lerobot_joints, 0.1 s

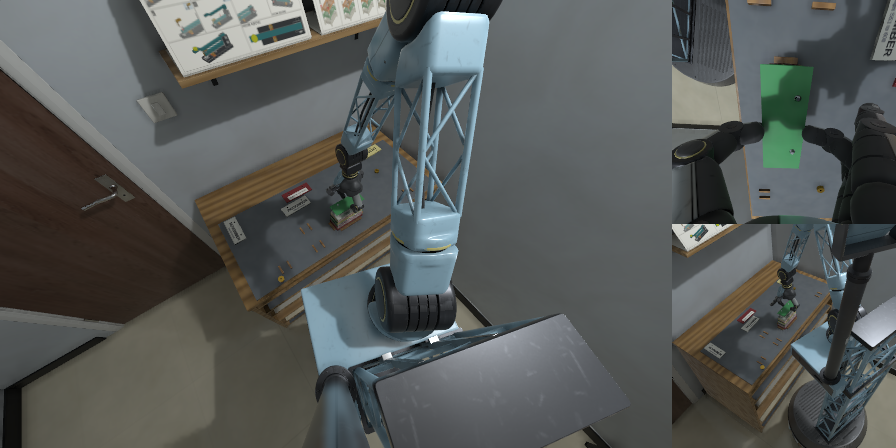R joints 13 32 12 131 -20 19 -3, 537 -26 942, 0 0 -100, 95 32 0, 46, tips 0 -37 159, 30 105 173, 0 33 161, -30 97 176. Torso joints 602. Base. Camera 4 184 1736, 48 -14 -86, -28 -96 0
{"j1.pos": 13.4, "j2.pos": 31.9, "j3.pos": 11.7, "j4.pos": 131.0, "j5.pos": -19.9, "j6.pos": 18.5, "j7.pos": -3.2, "grip.pos": 30, "thumb_x.pos": 0.0, "thumb_y.pos": -36.8, "thumb_z.pos": 159.0, "index_x.pos": 30.3, "index_y.pos": 104.5, "index_z.pos": 172.5, "middle_x.pos": 0.0, "middle_y.pos": 32.8, "middle_z.pos": 160.7, "ring_x.pos": -30.3, "ring_y.pos": 97.0, "ring_z.pos": 175.8, "t1.pos": 601.8, "forward.pos": 0.0, "left.pos": 0.0, "turn_left.pos": 0.0}

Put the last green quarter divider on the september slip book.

{"j1.pos": 12.2, "j2.pos": 33.9, "j3.pos": 10.3, "j4.pos": 130.9, "j5.pos": -20.6, "j6.pos": 16.6, "j7.pos": -2.6, "grip.pos": 21, "thumb_x.pos": 0.0, "thumb_y.pos": -33.4, "thumb_z.pos": 157.9, "index_x.pos": 30.3, "index_y.pos": 108.2, "index_z.pos": 170.0, "middle_x.pos": 0.0, "middle_y.pos": 27.4, "middle_z.pos": 159.2, "ring_x.pos": -30.3, "ring_y.pos": 96.8, "ring_z.pos": 176.0, "t1.pos": 601.7, "forward.pos": 0.0, "left.pos": 0.0, "turn_left.pos": 0.0}
